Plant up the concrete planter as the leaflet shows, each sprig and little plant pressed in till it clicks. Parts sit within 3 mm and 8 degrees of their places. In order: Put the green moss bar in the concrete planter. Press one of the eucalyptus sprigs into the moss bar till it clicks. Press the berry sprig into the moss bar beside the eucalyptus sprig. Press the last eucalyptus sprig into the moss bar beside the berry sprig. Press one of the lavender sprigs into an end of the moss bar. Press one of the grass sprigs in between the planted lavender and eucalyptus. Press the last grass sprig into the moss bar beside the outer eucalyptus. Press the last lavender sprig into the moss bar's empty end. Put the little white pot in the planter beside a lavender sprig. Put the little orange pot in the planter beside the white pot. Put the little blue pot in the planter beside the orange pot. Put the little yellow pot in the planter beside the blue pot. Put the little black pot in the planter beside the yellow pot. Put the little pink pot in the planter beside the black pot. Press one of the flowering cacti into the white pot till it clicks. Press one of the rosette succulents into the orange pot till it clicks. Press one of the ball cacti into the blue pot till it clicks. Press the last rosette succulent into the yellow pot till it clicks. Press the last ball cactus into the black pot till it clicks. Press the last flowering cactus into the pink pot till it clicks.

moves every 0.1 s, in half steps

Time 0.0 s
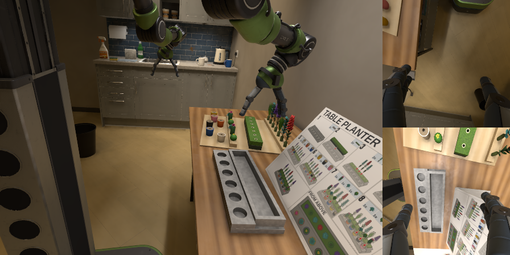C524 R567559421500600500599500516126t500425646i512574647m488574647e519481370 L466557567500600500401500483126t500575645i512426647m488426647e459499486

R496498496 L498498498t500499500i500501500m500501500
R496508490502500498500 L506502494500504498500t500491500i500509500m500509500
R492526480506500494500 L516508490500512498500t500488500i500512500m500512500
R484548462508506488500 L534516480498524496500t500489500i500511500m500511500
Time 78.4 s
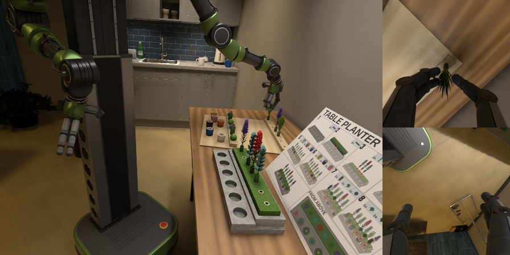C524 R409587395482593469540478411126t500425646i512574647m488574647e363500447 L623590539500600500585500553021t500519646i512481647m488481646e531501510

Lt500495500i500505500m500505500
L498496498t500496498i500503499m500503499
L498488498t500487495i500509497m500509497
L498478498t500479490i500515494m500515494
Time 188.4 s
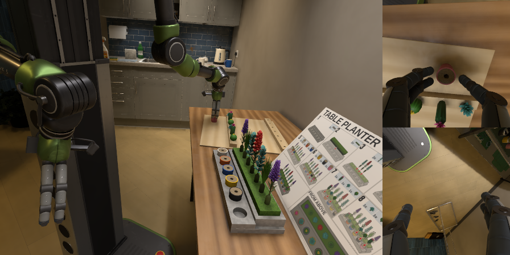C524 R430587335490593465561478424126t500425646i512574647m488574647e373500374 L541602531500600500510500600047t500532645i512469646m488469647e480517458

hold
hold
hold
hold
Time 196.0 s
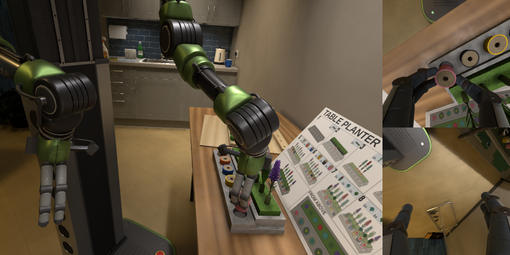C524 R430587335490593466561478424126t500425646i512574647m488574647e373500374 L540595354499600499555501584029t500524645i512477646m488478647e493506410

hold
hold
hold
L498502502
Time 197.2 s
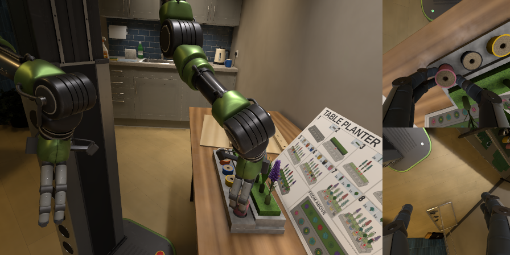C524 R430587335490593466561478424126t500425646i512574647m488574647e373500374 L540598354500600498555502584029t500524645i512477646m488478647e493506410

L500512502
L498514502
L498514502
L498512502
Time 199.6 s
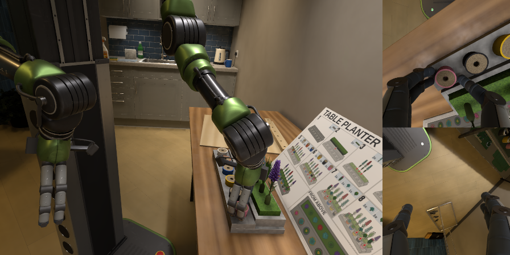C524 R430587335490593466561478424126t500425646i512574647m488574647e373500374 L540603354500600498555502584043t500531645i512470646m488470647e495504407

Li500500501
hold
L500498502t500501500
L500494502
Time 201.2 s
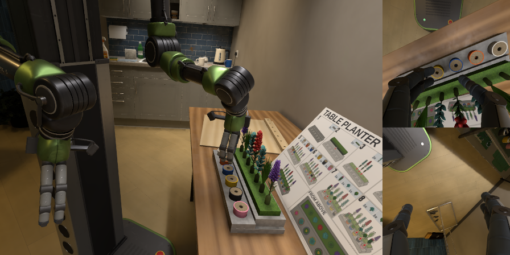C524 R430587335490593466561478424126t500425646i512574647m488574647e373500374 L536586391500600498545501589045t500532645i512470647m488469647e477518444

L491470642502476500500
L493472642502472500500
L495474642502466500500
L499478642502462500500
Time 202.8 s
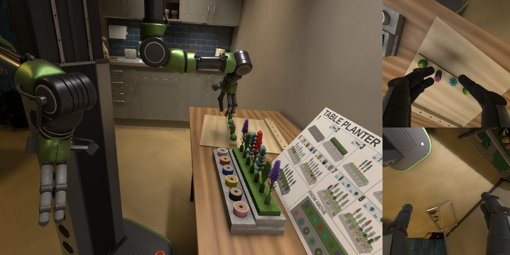C524 R430587335491593465561478424126t500425646i512574647m488574647e373500374 L546580482500600499462501592045t500532645i512469647m488469647e468518450

L551522636502480500500
L551522636502482500500
L551522634502486500500
L551522634502488500500
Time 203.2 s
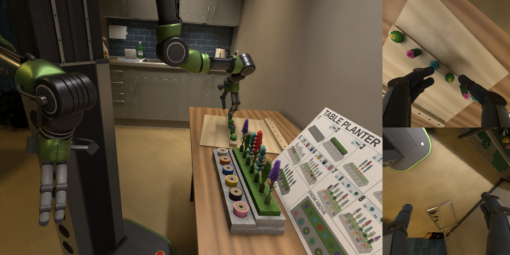C524 R430587335491593465561478424126t500425646i512574647m488574647e373500374 L555585506500600499451501587045t500532645i512469647m488469647e484517455

L551520630502490500500
L546518622502492498500
L538514600502494498500
L528510572
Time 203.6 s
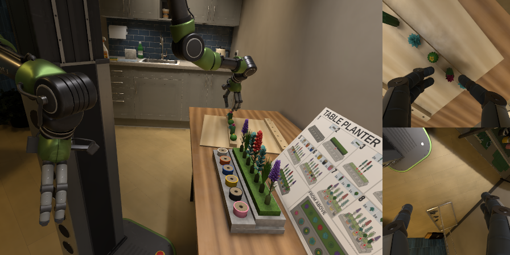C524 R430587335490593465561478424126t500425646i512574647m488574647e373500374 L562588525500600499447501585045t500532645i512469647m488469647e498513466

L516504542
hold
hold
hold
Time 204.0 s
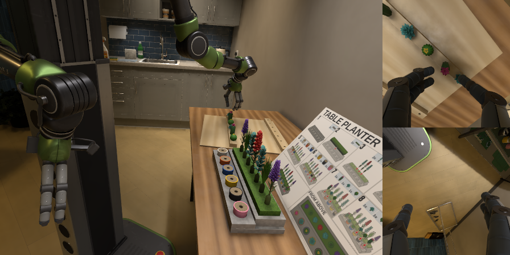C524 R430587335490593465561478424126t500425646i512574647m488574647e373500374 L563589529500600499447501585045t500532645i512469647m488469647e502511469

hold
hold
hold
hold
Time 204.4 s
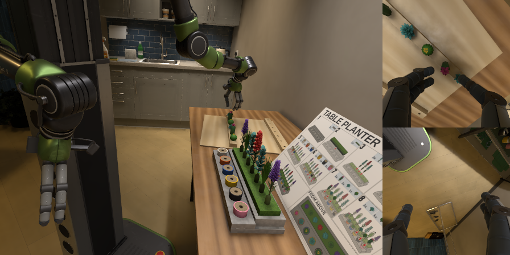C524 R430587335490593465561478424126t500425646i512574647m488574647e373500374 L563589529500600500447500585045t500532645i512469647m488469647e502511469

L498498496
hold
hold
hold
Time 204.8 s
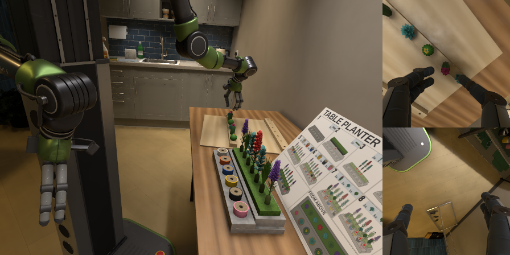C524 R430587335490593465561478424126t500425646i512574647m488574647e373500374 L563589529500600500447500585045t500532645i512469647m488469647e502511469

L498518496t500499501i500502500m500502500
L498538496t500496501i500505500m500506500
L498558496t500495500i500506500
L498568498t500494500i500506500m500506500
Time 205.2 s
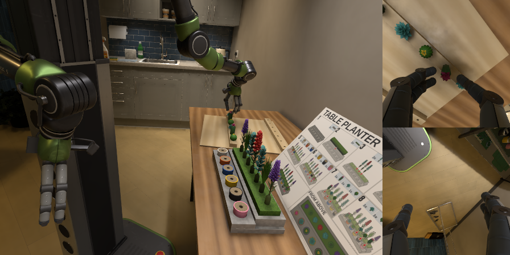C524 R430587335490593465561478424126t500425646i512574647m488574647e373500374 L563595528500600500447500585037t500528646i512474647m488474647e503510470

L498566498502500500500t500494500i500506500m500506500
L498556498t500494500i500506500m500506500
L498536498t500494500i500506500m500506500
L498518498500500500500t500494500i500506500m500506500
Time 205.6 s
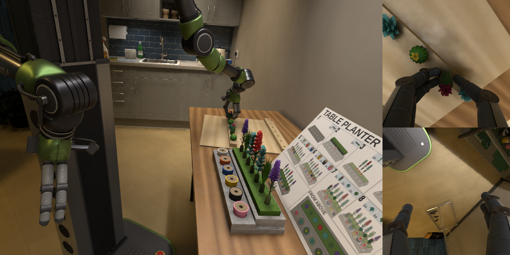C524 R430587335490593465561478424126t500425646i512574647m488574647e373500374 L563604528500600500447500585023t500521646i512481647m488481647e507508472

Lt500494500i500506500m500506500
Lt500494500i500506500m500506500
Lt500494500i500506500m500506500
Lt500499500i500506500m500501500
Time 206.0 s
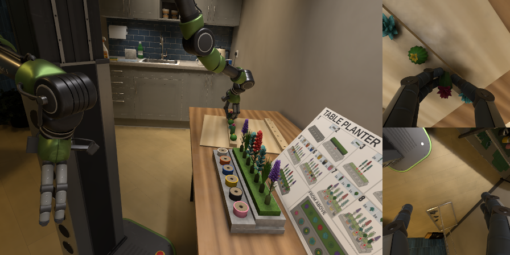C524 R430587335490593465561478424126t500425646i512574647m488574647e373500374 L563604528500600500447500585013t500516646i512487647m488485648e508508473

Lt500500499i500506499m500501499
L500496498t500492497i500504498m500507497
L500488500t500483493i500509496m500513495
L500476500t500480491i500511494m500515494
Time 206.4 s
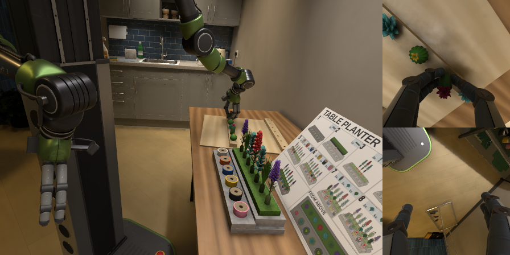C524 R430587335490593465561478424126t500425646i512574647m488574647e373500374 L563604528500600500447500585010t500514645i512489647m488486647e508508473

L498462500t500482492i500512495
L498454498m500516494
L496462498i500513495
Li500513494m500517493
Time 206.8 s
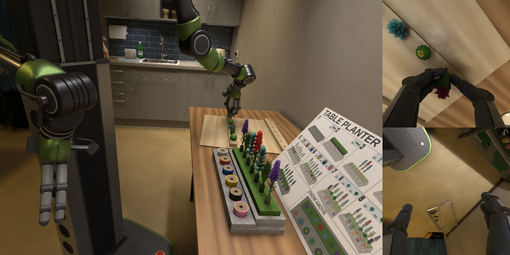C524 R430587335490593465561478424126t500425646i512574647m488574647e373500374 L563597528500600500447500585009t500514645i512489647m488486647e505510471

L498490498t500482492
Li500514494
Lm500518493
Lt500481492
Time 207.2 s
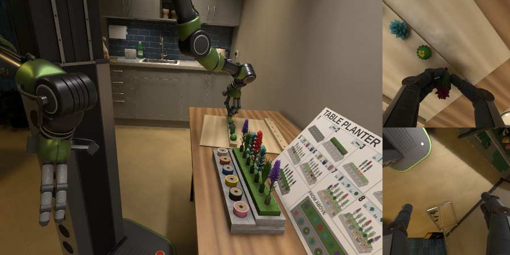C524 R430587335490593465561478424126t500425646i512574647m488574647e373500374 L563597528500600500447500585009t500514645i512489646m488486647e504510471

L496490492500502500500t500480491i500515493m500519492
L494474478498506500500
L486458454498516500500
L480446424496526500500t500479490i500516493m500520491
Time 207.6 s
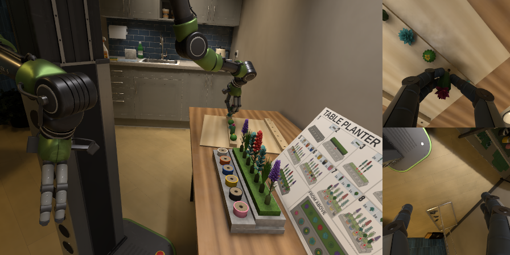C524 R430587335490593465561478424126t500425646i512574647m488574647e373500374 L562593524500600499451501587009t500513645i512489646m488486647e501511468

L472442398496536500500t500478489i500517492m500521491
L468444382496542500500
L466450376496546500500
L466454376494548500500
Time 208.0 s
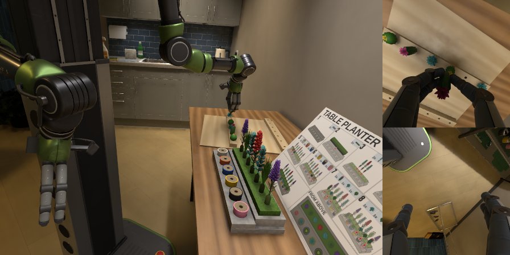C524 R430587335490593465561478424126t500425646i512574647m488574647e373500374 L558584505499600498473502596009t500513645i512489646m488486647e486516457

L468462382494548500500
L468468386494550500500
L470476390494550500500
L472482392494548500500
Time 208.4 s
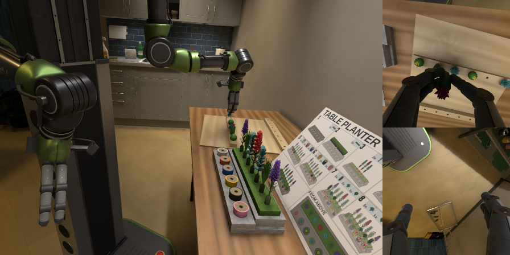C524 R430587335490593465561478424126t500425646i512574647m488574647e373500374 L553579487498600495500505600009t500513645i512489646m488486647e472518450

L472486398496548500500
L474492400496548498500
L474496404494548498500
L474502406494548498500
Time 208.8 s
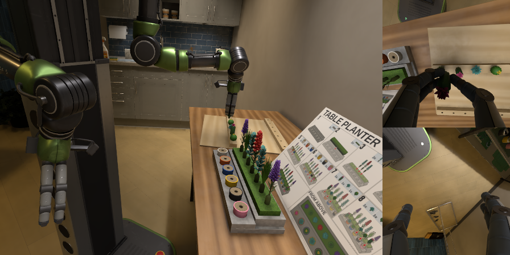C524 R430587335490593465561478424126t500425646i512574647m488574647e373500374 L549578470497600494527506596009t500513645i512489646m488486647e461517449

L476506410496548500500
L478508412496548500500
L478512414498548500500
L478514416498548500500
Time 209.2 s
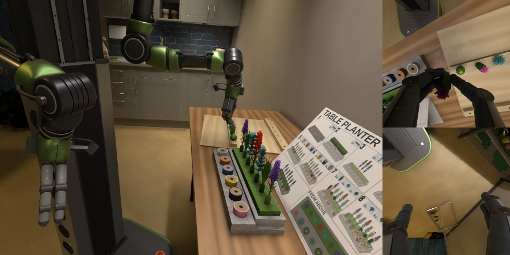C524 R430587335490593465561478424126t500425646i512574647m488574647e373500374 L545579456495600494552507585009t500513645i512489646m488486647e454516452

L478518418498548500500
L478520418498548500500
L478522420498548500500
L478522420498548500500
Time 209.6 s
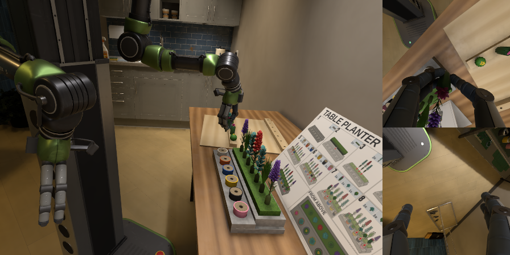C524 R430587335490593465561478424126t500425646i512574647m488574647e373500374 L542582444494600495571508570009t500513645i512489646m488486647e450515456

L480526422498548500500
L480528424498548500500
L482532434498542500500
L486534448498532500500
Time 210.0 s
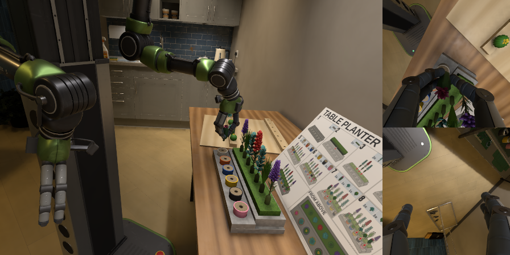C524 R430587335490593465561478424126t500425646i512574647m488574647e373500374 L539587431492600497588508547009t500513645i512489646m488486647e451515460

L490530466498520500500
L496520480t500479490m500522490
hold
hold
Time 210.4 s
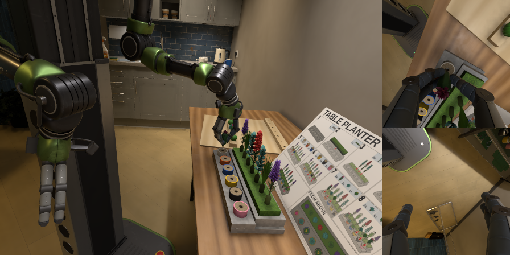C524 R430587335490593465561478424126t500425646i512574647m488574647e373500374 L538591427492600497591508542009t500513645i512489646m488486647e452515461

hold
hold
hold
L500504502
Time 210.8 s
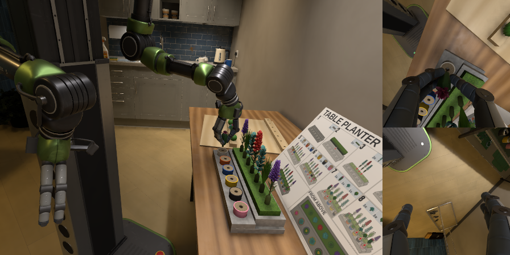C524 R430587335491593465561478424126t500425646i512574647m488574647e373500374 L538591427492600497591508542009t500513645i512489646m488486647e452515461

L500508502
L500512502
L502512502500500498500
L502512502
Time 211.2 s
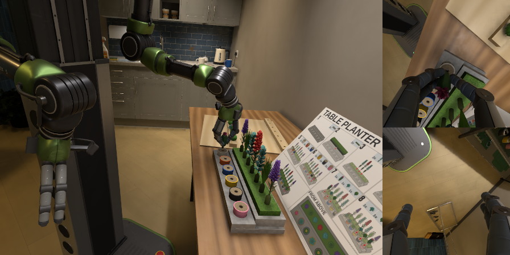C524 R430587335491593465561478424126t500425646i512574647m488574647e373500374 L538593428493600497591508542009t500513645i512489646m488486647e452515461

L502512502
L500512500
L500514500
L500514500
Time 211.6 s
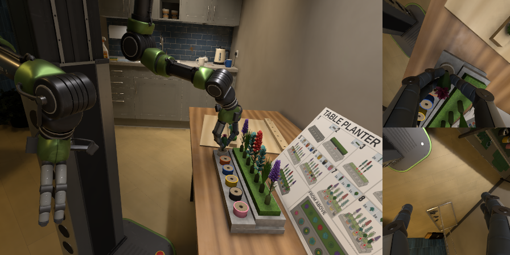C524 R430587335491593465561478424126t500425646i512574647m488574647e373500374 L538595428493600497591508542009t500513645i512489646m488486647e452515461

L500514500
L500514500
L500514500
L500516500
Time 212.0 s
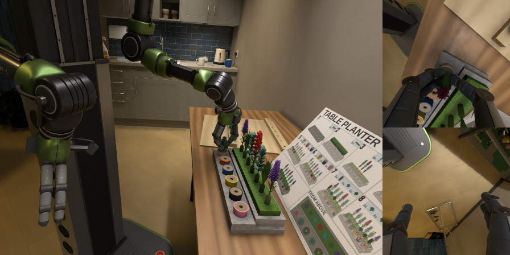C524 R430587335491593465561478424126t500425646i512574647m488574647e373500374 L538597428493600497591508542009t500513645i512489646m488486647e453515460

L500516500
L500516500
L498520500
L498524500
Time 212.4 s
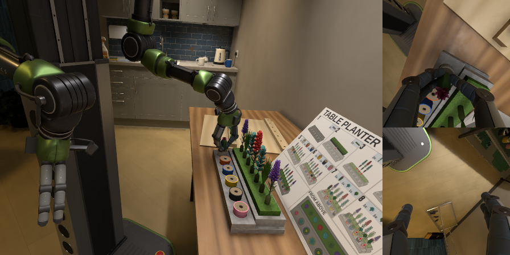C524 R430587335491593465561478424126t500425646i512574647m488574647e373500374 L538598428494600497591507541008t500513645i512489646m488486647e453515460

L500498500t500478489m500520492
L500498500
hold
hold
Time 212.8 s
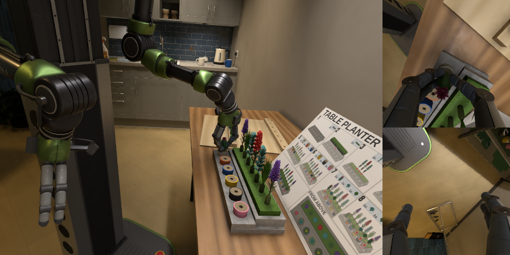C524 R430587335490593465561478424126t500425646i512574647m488574647e373501374 L538598428493600497591508542009t500513644i512489646m488486647e453516460

hold
hold
L498500500t500486494i500510496m500513495
L500498500t500498499i500502499m500502499
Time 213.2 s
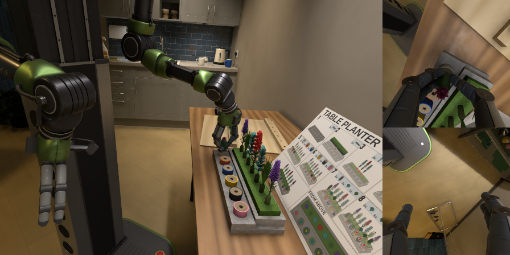C524 R430587335491593465561478424126t500425646i512574647m488574647e373500374 L538598428493600497591508542009t500513645i512489646m488485647e453515460

Lt500501500i500499500m500499500
L500496500t500502500i500498500m500498500
L500486500t500503500i500497500m500497500
L498472500t500506500i500493500m500494500
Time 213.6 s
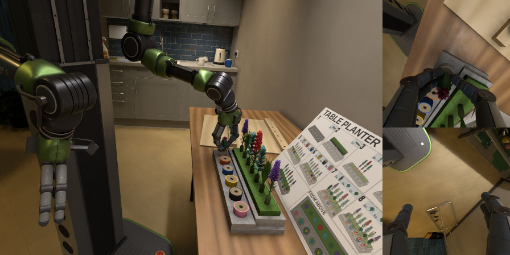C524 R430587335490593465561478424126t500425646i512574647m488574647e373500374 L538597428493600497591508541016t500517645i512486646m488482647e453515460

L498454500t500515500i500482500m500485499
L498438500500500498500t500520500i500478500m500481499
L500420504i500483500
L502410512502498498500m500492500
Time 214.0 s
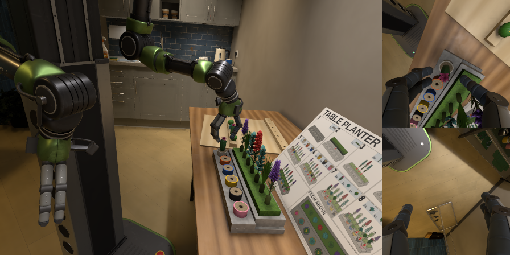C524 R430587335490593465561478424126t500425646i512574647m488574647e373500374 L538586428494600497591507542054t500536645i512465647m488465647e451515461

L510422540502488498500
L516448572502478498500t500501501
L522480604502468498500
L528502624504462498500
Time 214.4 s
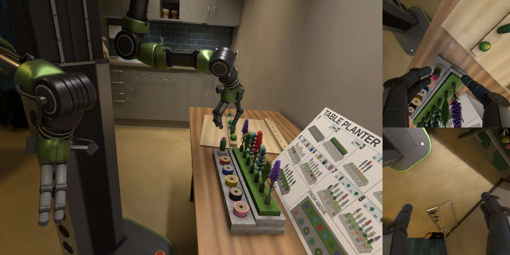C524 R430587335491593465561478424126t500425646i512574647m488574647e373500374 L541578440496600497585505553057t500538646i512463647m488463647e447514459

L533516634504460498500
L533522640504460498500
L533526642504460496500
L533526642506462496500
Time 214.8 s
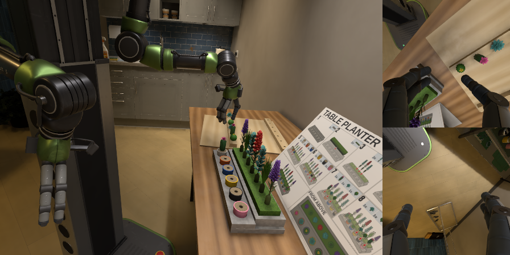C524 R430587335491593465561478424126t500425646i512574647m488574647e373500374 L546582462497600497571504570057t500538646i512463647m488463647e449515451

L533524642506466496500
L533524642504470496500
L533526642504472498500
L533526642504476498500
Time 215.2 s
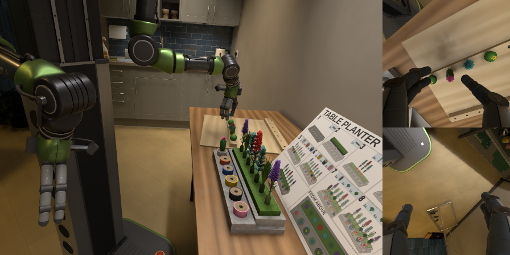C524 R430587335491593465561478424126t500425646i512574647m488574647e373500374 L552586485499600498558502581057t500538646i512463647m488463647e459517447

L533524642504478498500
L533524642504482498500
L533524642502484498500
L533524642502486500500
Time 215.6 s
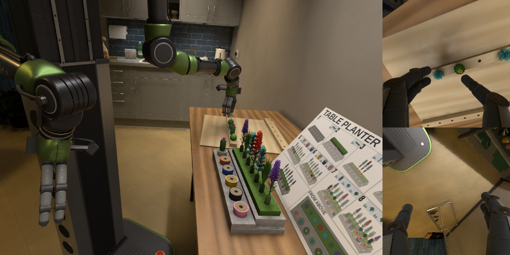C524 R430587335491593465561478424126t500425646i512574647m488574647e373500374 L557590508500600498549501587057t500538646i512463647m488463647e472518451

L533524642502488500500
L533524640502490500500
L533522638
L531520632502496500500
